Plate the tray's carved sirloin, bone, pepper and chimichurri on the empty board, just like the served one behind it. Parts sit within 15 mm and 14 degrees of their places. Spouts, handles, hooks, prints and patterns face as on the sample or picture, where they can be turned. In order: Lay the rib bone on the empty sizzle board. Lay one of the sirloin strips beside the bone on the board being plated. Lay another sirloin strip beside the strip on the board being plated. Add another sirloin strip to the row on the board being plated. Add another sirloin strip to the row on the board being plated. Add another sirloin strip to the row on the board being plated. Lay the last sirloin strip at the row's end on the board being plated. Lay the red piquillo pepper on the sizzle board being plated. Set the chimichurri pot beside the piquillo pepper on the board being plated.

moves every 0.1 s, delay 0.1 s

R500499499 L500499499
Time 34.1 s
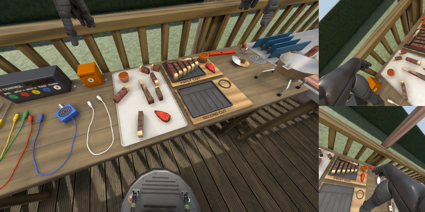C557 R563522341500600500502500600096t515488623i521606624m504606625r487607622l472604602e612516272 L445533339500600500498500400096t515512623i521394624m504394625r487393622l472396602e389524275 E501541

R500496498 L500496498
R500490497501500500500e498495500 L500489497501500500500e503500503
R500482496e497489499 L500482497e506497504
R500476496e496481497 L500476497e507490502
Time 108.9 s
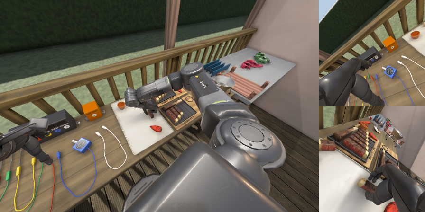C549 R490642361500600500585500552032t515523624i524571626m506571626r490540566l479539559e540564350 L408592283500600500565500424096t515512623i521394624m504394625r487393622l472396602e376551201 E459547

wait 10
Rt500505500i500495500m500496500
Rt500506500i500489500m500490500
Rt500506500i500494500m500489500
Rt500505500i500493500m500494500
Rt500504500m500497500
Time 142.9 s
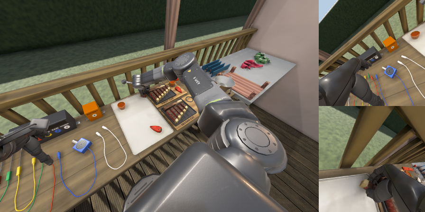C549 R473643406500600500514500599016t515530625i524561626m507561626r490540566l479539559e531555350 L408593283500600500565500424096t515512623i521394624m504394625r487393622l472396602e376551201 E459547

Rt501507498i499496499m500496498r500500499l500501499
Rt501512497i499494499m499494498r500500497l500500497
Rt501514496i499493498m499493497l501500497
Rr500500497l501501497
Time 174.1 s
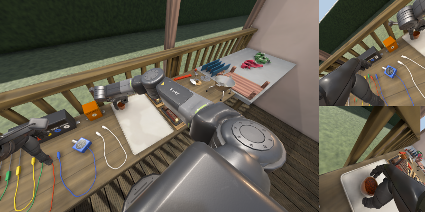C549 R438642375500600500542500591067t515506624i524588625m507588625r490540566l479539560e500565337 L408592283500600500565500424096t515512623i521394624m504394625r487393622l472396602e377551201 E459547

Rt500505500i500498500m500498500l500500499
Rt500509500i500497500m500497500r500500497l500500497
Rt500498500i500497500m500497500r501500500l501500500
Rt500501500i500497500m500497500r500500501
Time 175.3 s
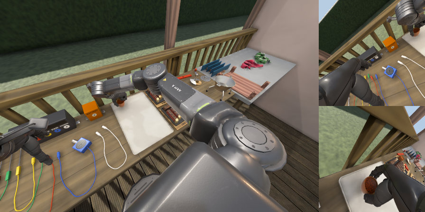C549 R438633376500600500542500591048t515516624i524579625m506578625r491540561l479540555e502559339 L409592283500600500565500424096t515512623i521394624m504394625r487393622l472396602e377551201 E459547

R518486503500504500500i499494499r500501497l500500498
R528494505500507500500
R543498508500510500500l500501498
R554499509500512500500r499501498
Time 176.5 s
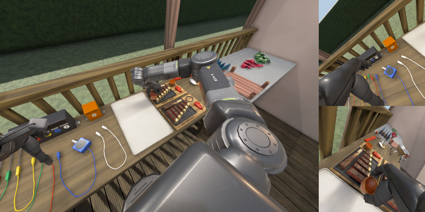C549 R499626386499600500580500560048t515516624i524579625m507578625r490543555l478541551e550552350 L408592283500600500565500424096t515512623i521394624m504394625r487393622l472396602e376551201 E459547

R567498511500516500500e543497490
R568499511500516499500
R567499511500516500500
R567499511500516500500
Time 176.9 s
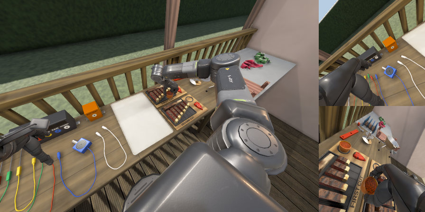C549 R527626392500600500592500540048t515516624i524579625m507578625r490543555l478541551e569551346 L408593283500600500565500424096t515512623i521394624m504394625r487393622l472396602e376552201 E459547

R563500510500515500500
R558503509500514499500
R548505508500512499500
R535507505500508500500
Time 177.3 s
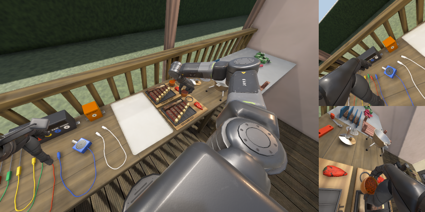C549 R554627397499600500598501518048t515516624i524579625m507578625r490543555l478541551e582552340 L408593283500600500565500424096t515512623i521394624m504394625r487393622l472396602e376552201 E459547

R523506503501505500500
R511503501501503499500
R504500500
hold
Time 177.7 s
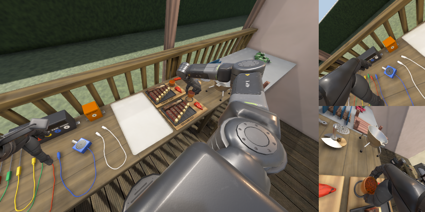C549 R565630399499600500600501509048t515516624i524579625m507578625r490543555l478541551e585553338 L408593283500600500565500424096t515512623i521394624m504394625r487393622l472396602e376552201 E459547

hold
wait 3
R498498499
hold
R498498498
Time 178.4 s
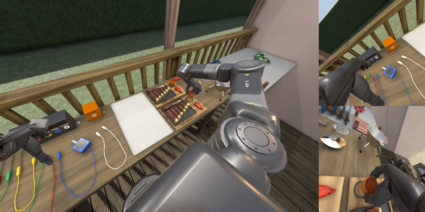C549 R565630399500600500600500509048t515516624i524579625m507578625r490543555l478541551e585553338 L408593283500600500565500424096t515512623i521394624m504394625r487393622l472396602e376552201 E459547

hold
R500498499
hold
hold
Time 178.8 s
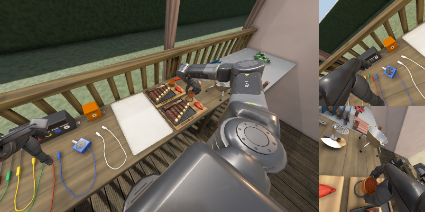C549 R565630399500600500600500509048t515516624i524579625m507578625r490543555l478541551e585553338 L408593283500600500565500424096t515512623i521394624m504394625r487393622l472396602e376552201 E459547

hold
Rt500512498i500494500
hold
hold
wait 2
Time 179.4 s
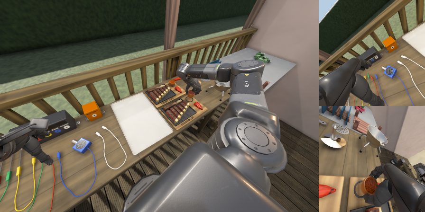C549 R565630399500600500600500509048t515516624i524579626m507578625r490543555l478541551e585553338 L408593283500600500565500424096t515512623i521394624m504394625r487393622l472396602e376552201 E459547

hold
R500502499
R501506500
R501511500
R501514500
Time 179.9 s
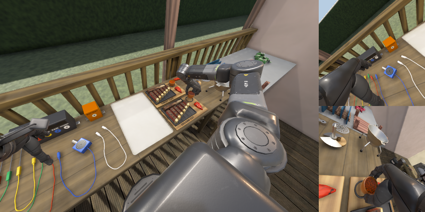C549 R565633399500600500600500509048t515516624i524579626m507578625r490543555l478541551e584554339 L408593283500600500565500424096t515512623i521394624m504394625r487393622l472396602e376552201 E459547

R500514499
R500512499
R500508499
R500505499
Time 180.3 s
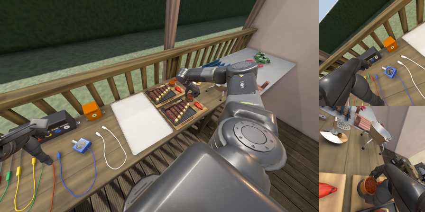C549 R565639399500600500600500509048t515516624i524579626m507578625r490543555l478541551e582555340 L408593283500600500565500424096t515512623i521394624m504394625r487393622l472396602e376552201 E459547

hold
hold
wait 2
R500498499499500500500
Rt501507500i499497500m500497500
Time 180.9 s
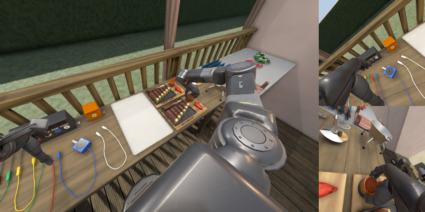C549 R565640399500600500600500509048t514516624i524579626m507578625r490543555l478541551e582556340 L408593283500600500565500424096t515512623i521394624m504394625r487393622l472396602e376552201 E459547

R499497499t500501500i500499500m500499500
R499496499t500499500i500501500m500501500
R500496499t500499500i500502500m500502500
R500494499t500498500i500503500m500502500
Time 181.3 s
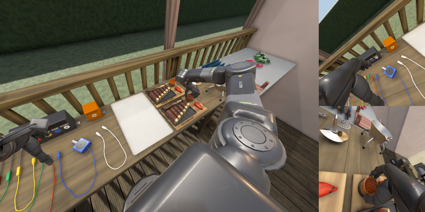C549 R565640399500600499600500509050t514514624i524579626m507579626r490543555l478541551e581556340 L408593283500600500565500424096t515512623i521394624m504394625r487393622l472396602e376552201 E459547

R500490499t500498500i500503500m500503500
R500479499t500492500i500507500m500507500r500499502l500499501
R500462499t500488500i500511500m500512500r500498506l501498505
R502448498t500488500i500511500m500511500r500498505l500499504
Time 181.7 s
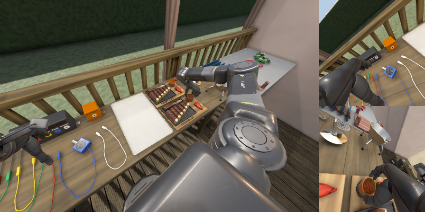C549 R565635399500600499600500509057t514511625i524583626m507583626r490543556l478541551e583555339 L408593283500600500565500424096t515512623i521394624m504394625r487393622l472396602e376552201 E459547

R507440497r500497504l501499506
R516446494t501496500r500498504
R527463491l501499504
R532480490l500500502
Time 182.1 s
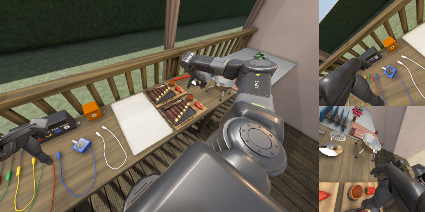C549 R568613398500600500600500509079t514500625i524594626m507594626r490540562l479539557e591551335 L408593283500600500565500424096t515512623i521394624m504394625r487393622l472396602e376552201 E459547

R530491491r500500502
R520497493l500500501
Rr500501501
R501499499r500501501
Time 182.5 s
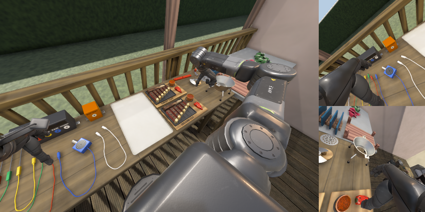C549 R580608395500600499600500509080t515499625i524594626m507594626r490539565l478539559e598551328 L408592283500600500565500424096t515512623i521394624m504394625r487393622l472396602e375552201 E459547

hold
hold
hold
hold
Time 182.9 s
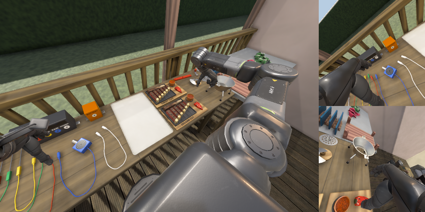C549 R581608395500600499600500509080t515499625i524594626m507594626r490540566l479539560e599551327 L408593283500600500565500424096t515512623i521394624m504394625r487393622l472396602e376552201 E459547

hold
hold
hold
hold
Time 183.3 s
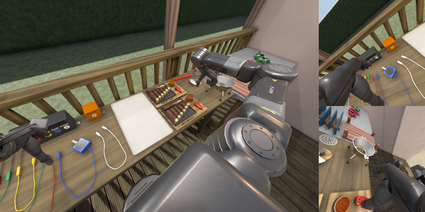C549 R581608395500600499600500509080t515499625i524594626m507594626r490540566l479539560e599551327 L408593283500600500565500424096t515512623i521394624m504394625r487393622l472396602e376552201 E459547

hold
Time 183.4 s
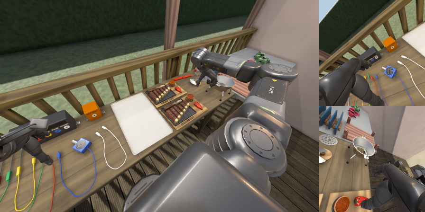C549 R581608395500600499600500509080t515499625i524594626m507594626r490540566l479539560e599551327 L408593283500600500565500424096t515512623i521394624m504394625r487393622l472396602e376552201 E459547

hold
hold
hold
hold
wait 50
done
